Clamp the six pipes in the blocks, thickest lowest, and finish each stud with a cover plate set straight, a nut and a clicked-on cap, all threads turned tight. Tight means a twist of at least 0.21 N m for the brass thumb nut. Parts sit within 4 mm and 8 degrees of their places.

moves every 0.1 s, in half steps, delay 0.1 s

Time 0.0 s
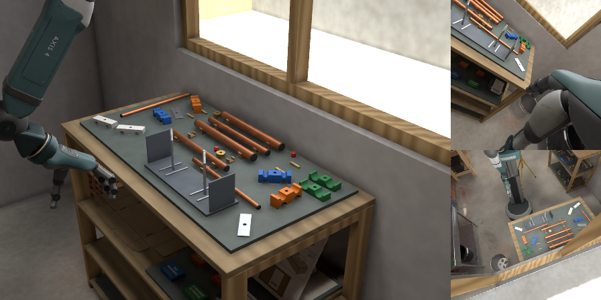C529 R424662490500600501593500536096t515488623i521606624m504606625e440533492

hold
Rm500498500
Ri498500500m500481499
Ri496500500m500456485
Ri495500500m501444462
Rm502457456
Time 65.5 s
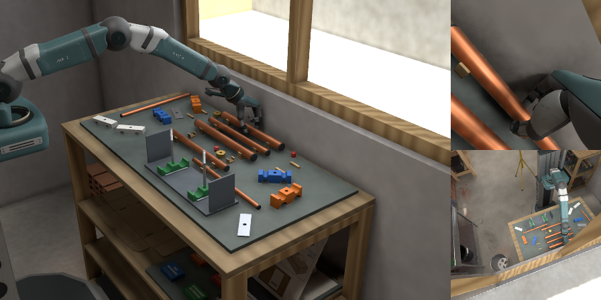C529 R521709668512598483580500560016t515525624i515569625m507543574e421615629

Ri500496500
Ri500496500
Rt500506499i500497499
Rt501514497i501490497m500500497
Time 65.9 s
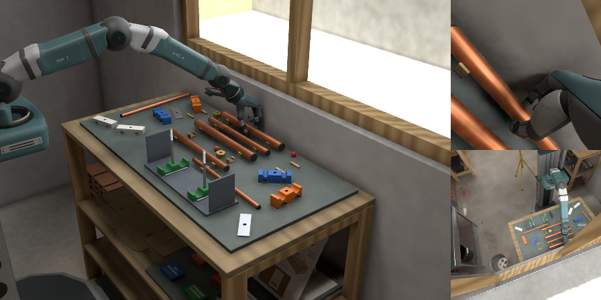C529 R521709669512598483580500560015t515524624i515565625m507543574e421615629

Rt501521494i502484494
R500492500i503482494m500500497
R500478500t502519495m500500497
R493460488498500501500m500500497
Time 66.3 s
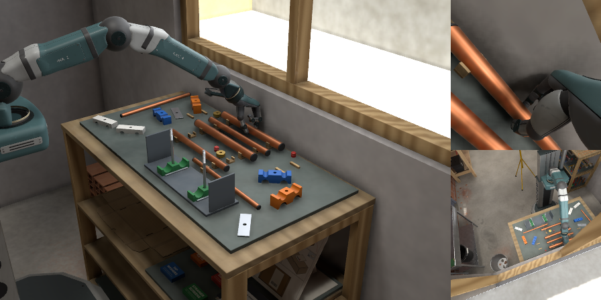C529 R521709668512598483580500560011t515527624i515564625m507544571e421614629

R478448466495498503500m500500497
R464440444491498505500i502482494m500500497
R454440429490498507500
R449444421488498511500m500500497
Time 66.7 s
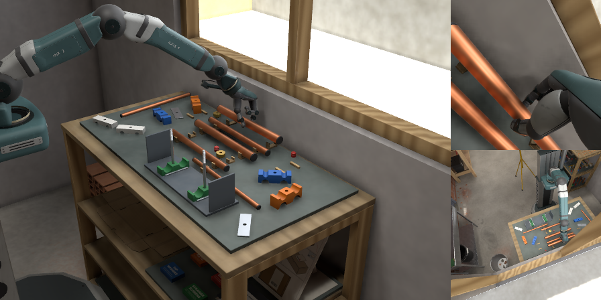C529 R517699662511597480580503560011t516528624i516564625m507544568e418603626

R447446417488498511500
R447446417488498511500m500500497
R448446414488498511500
R449446416489498513500
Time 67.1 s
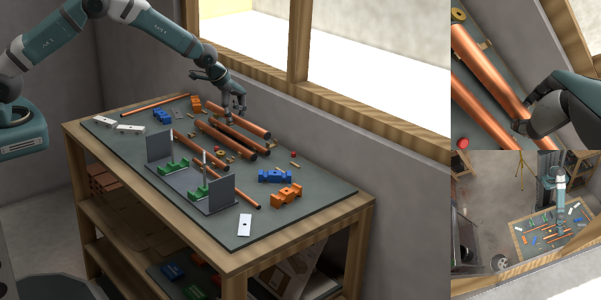C529 R506688645505596473578513561011t516528624i515564625m507544565e410587618

R448446414489498513500t501518495m500501499
R448446414490500512500
R447448412490500512500
R447454412491500514500
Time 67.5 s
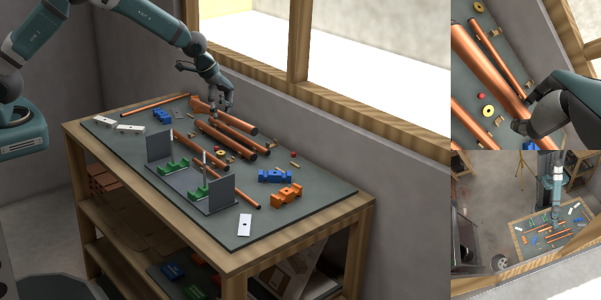C529 R495677628498594466576524560012t516528624i515564625m507544563e401576611

R447460408491502514500
R445470404492502515500
R442482402492502515500
R443496404494504514500
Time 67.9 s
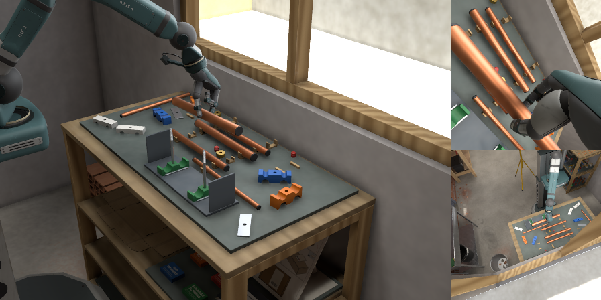C529 R483669609490591460574534558012t516528624i515564625m507545563e392568604

R443508404494506514500
R449516412496504514500
R460518428497504511500
R474514455
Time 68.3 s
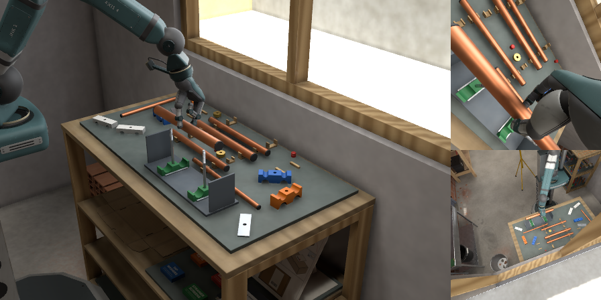C529 R471670591480588457572543555012t516528624i515564625m507545563e387565598

R489506479499502503500
hold
hold
Rt500518495
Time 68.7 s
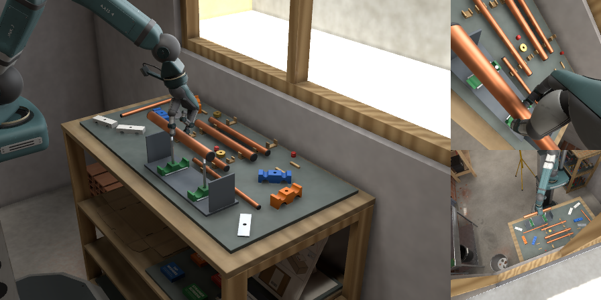C529 R467671585477587457572545553012t516528624i515564625m507545563e386565596

R500508500
R498528501499498503500
R498544501
R500552500
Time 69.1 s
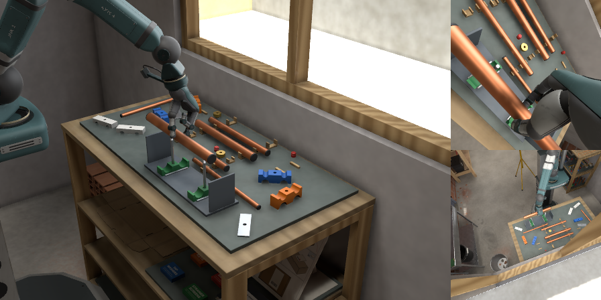C529 R467674585476587457571546554012t515528624i515564625m507545563e388566596

R498558501
R498564501
R501570502500498500500
R501572502
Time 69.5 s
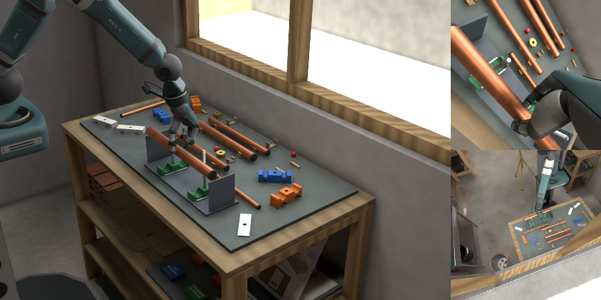C529 R467686585476587457571546554012t515528624i515564625m507545563e394570595

R500570500500500500500
R498564501
R498552501
R499534503
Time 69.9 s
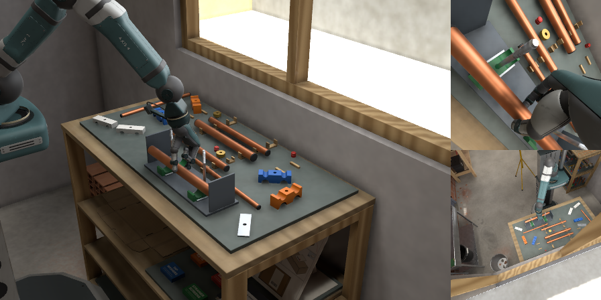C529 R467701585476587457570546554012t514528624i515564625m507545563e402577595

R500518500
hold
hold
hold
